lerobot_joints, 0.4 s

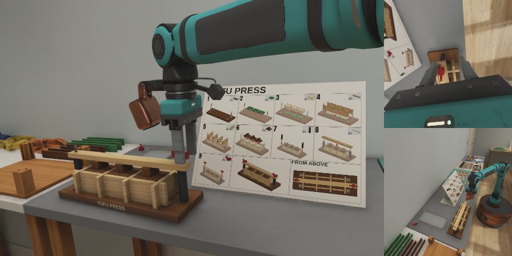R joints -50 17 75 0 88 -33, 556 586 1000, 0 0 -100, -99 12 0, 53. Base. Camera -2 407 1185, 94 27 -22, 26 -96 -7
{"j1.pos": -49.9, "j2.pos": 16.6, "j3.pos": 74.8, "j4.pos": 0.0, "j5.pos": 88.2, "j6.pos": -33.1, "grip.pos": 48, "forward.pos": 0.0, "left.pos": 0.0, "turn_left.pos": 0.0}

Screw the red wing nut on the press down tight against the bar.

{"j1.pos": -52.7, "j2.pos": 17.9, "j3.pos": 73.1, "j4.pos": 0.1, "j5.pos": 88.9, "j6.pos": -35.4, "grip.pos": 48, "forward.pos": 0.0, "left.pos": 0.0, "turn_left.pos": 0.0}
